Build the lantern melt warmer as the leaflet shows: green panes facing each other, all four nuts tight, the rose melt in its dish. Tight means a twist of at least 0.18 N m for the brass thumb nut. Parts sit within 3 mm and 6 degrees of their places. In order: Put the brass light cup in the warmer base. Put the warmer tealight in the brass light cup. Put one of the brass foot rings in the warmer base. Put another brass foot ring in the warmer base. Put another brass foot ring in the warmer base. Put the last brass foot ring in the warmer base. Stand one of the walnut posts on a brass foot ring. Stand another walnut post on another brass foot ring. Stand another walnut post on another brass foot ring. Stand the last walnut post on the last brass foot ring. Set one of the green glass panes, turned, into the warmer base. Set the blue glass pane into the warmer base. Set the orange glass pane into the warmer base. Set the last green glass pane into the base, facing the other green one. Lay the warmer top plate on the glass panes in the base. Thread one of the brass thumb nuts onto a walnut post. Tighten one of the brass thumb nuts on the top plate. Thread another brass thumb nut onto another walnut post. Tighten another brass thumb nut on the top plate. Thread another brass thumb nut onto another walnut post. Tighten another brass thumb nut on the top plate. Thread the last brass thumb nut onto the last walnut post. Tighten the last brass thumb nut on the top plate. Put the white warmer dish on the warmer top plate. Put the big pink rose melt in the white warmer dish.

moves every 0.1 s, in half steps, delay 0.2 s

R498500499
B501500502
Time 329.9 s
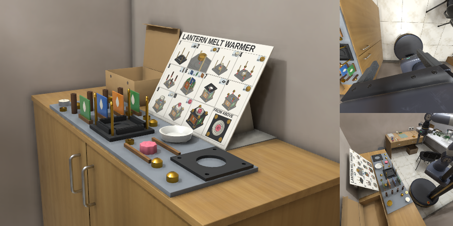C517 R394532462499600501438500422110e312466483

B503500508
B506499516
B509499524
B512499533
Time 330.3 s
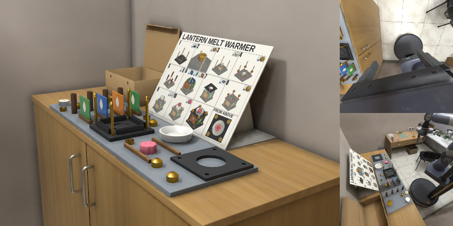C517 R395532463499600501439500421110e312466483

B515499541
B518498548
B521498553
B523498559
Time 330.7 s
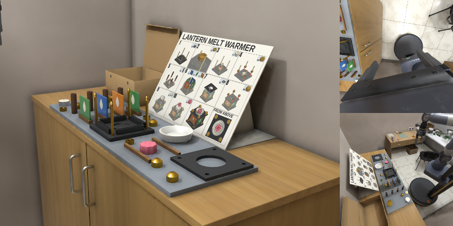C517 R403532471499600501449500414110e318466480

B525499565
B526499571
B528498575
B529498577
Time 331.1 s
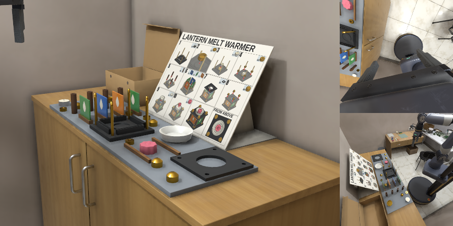C517 R413532485499600501467500406110e329466477

B531498580
B531499582
B531499583
B531499583
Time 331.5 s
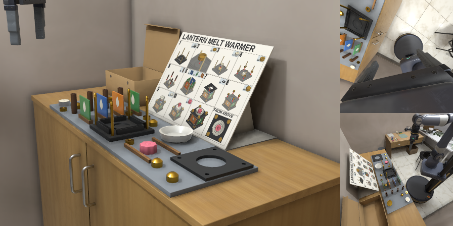C517 R421532501499600500487500401110e338466476

B531498582
B530498581
B529498578
B528499575
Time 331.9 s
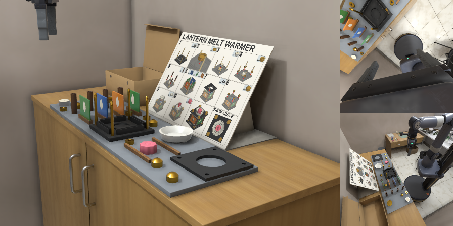C517 R426532526499600500515500401110e355466479

B528499572
B525498565
B523498561
R499498497 B521498555
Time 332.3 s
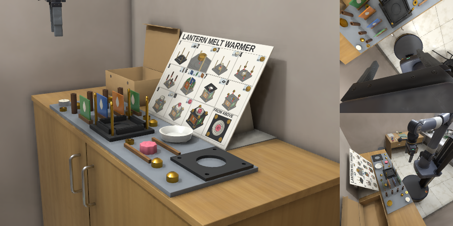C517 R425532545499600500536500407110e366466484

B518499548
B515499541
B513499534
B510499526
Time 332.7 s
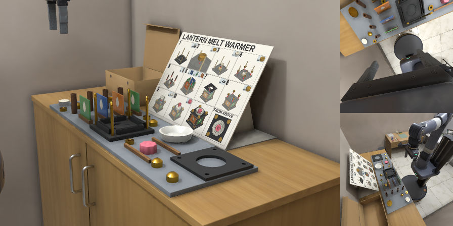C517 R422532558499600500550500413110e372466489

B506499518
B503499509
hold
hold
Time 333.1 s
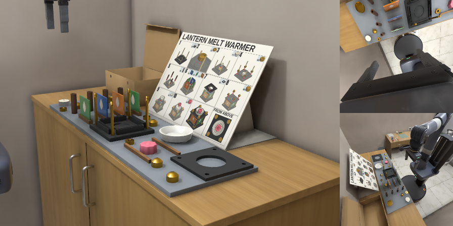C517 R420532563499600500555500416110e374466491

hold
R507502514
R518508536
R530532563
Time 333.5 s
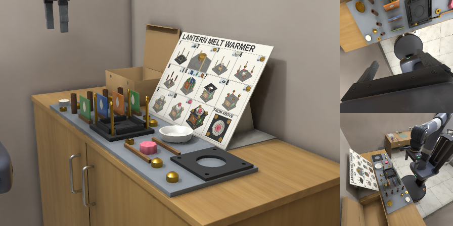C517 R420532563499600500555500416110e374466491

R537554581500500500460
R543568590500500500460
R545574595501500498460
R545578595503500499463
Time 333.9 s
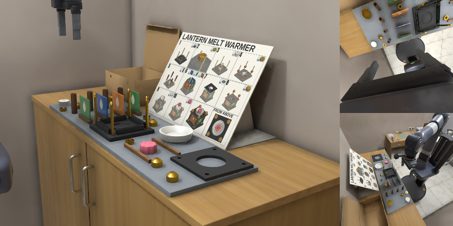C517 R428543580499600499555500416102e385469509

R544582592
R543584590
R542584591
R541584589
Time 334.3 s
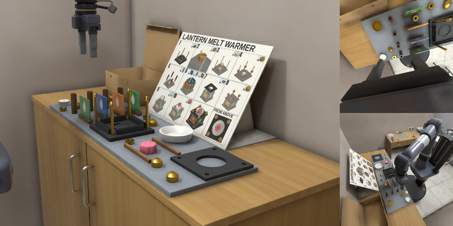C517 R438561600499600499554500416066e397479530

R540588586
R536584574
R529576560
R518564536
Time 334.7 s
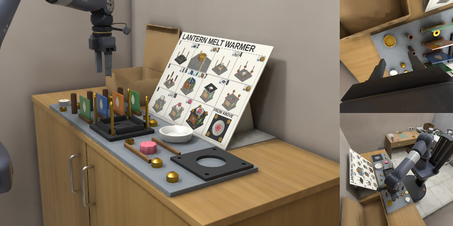C517 R445577617499600499554500416065e404491544

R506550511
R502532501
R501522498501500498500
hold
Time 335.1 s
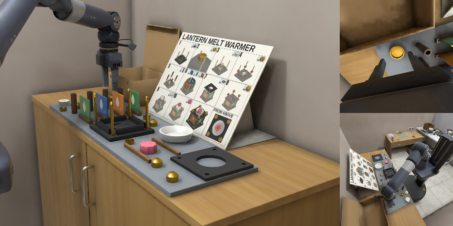C517 R448591624499600500554500416065e409503554

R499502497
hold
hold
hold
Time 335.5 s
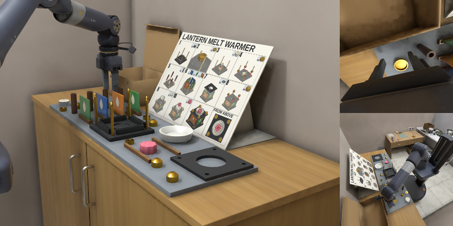C517 R448593624500600500554500416065e409503554

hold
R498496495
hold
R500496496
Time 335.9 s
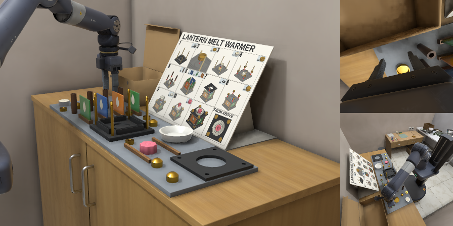C517 R448593624500600500554500416065e409503554

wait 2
R492484492
R481472483
R459478468
R443494454
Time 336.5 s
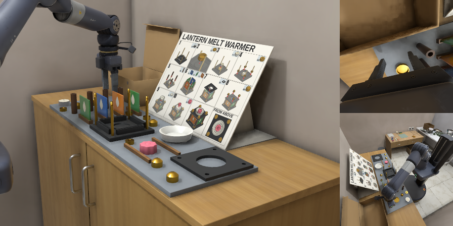C517 R447591623500600500554500416065e408500552

R444506457
R459512468
R476514479
R489512489
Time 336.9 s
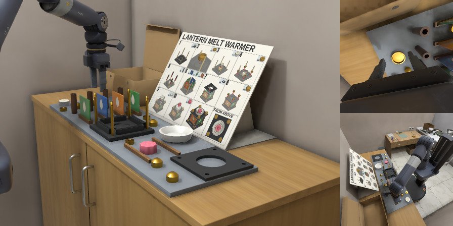C517 R438590616500600500554500416065e403493547

R496508494
hold
hold
hold
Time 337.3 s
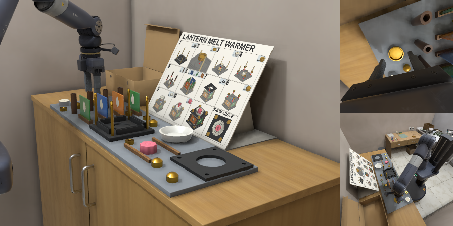C517 R434593613500600500554500416065e401491547

R501512498
R501528498
R501532498
R501526498
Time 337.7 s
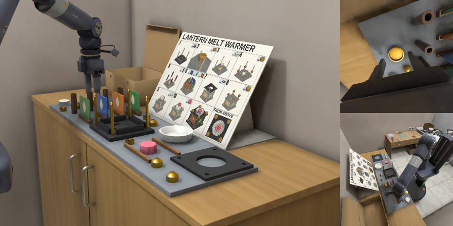C517 R434595613500600500554500416065e401492547

R499518497
R499510497
hold
hold
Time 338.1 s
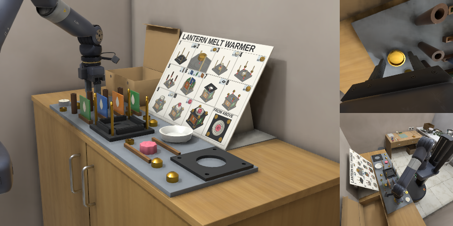C517 R434600613500600500554500416065e403494549

R502498496502498501478
hold
R499498497500500500500
hold
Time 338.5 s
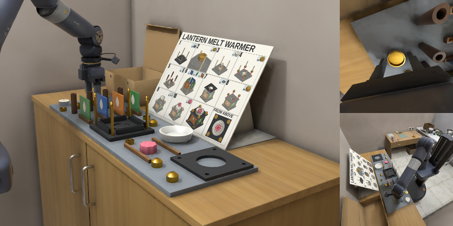C517 R435601613500600500555500417052e403494549

hold
hold
R500498496501500498494
hold
R501498498500500500500
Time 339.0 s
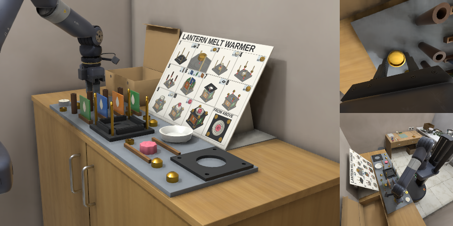C517 R434601613500600500555500416047e403495549

R501498498
hold
hold
hold
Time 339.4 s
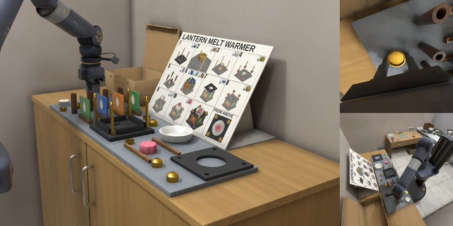C517 R434601613500600500555500416047e403494549

R499478497
R500452496
R505422487
R512404471
R526408439
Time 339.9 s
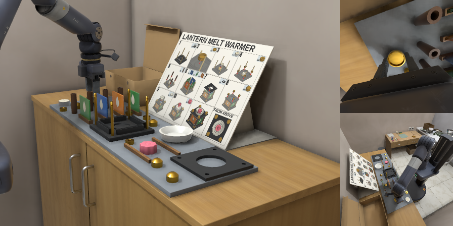C517 R434594613500600500555500416047e401490545

R539426408
R549452388
R553472379
R554490377
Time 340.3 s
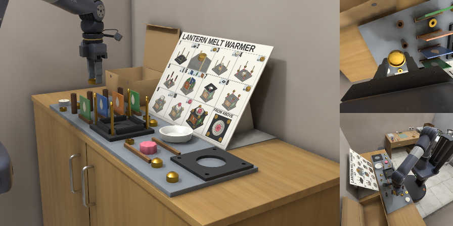C517 R440578601500600501555500416047e400482534

R555502375
R555512375
R556520378
R554530382
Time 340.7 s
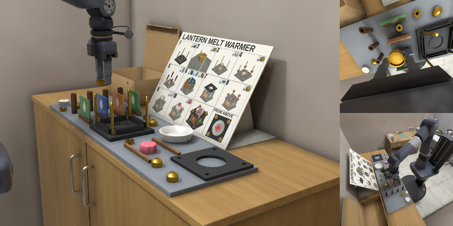C517 R453575572500600501555501416047e401474516

R548538390498500499500
R538540414
R526538444
R513530469
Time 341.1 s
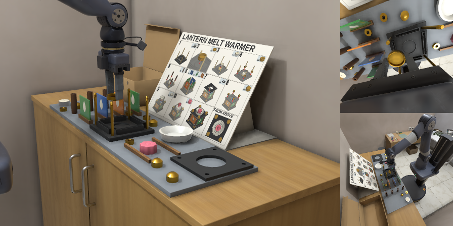C517 R464582548500600501555501416047e405474510

R506522485
R502512494
hold
hold
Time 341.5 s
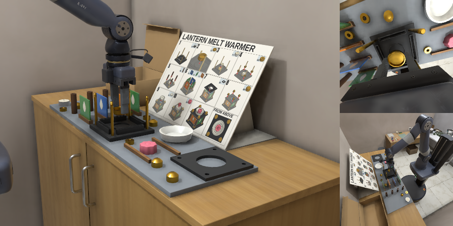C517 R466588542500600500555500416047e408475510

hold
hold
hold
R499500502
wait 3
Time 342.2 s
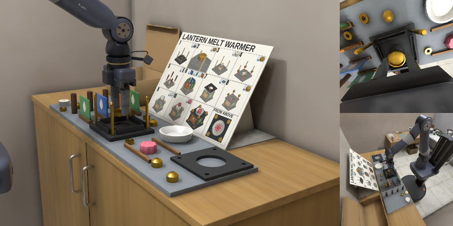C517 R466588543500600500555500416047e408475510

R502518496
R503536497499500502500
R503540497
R501530498
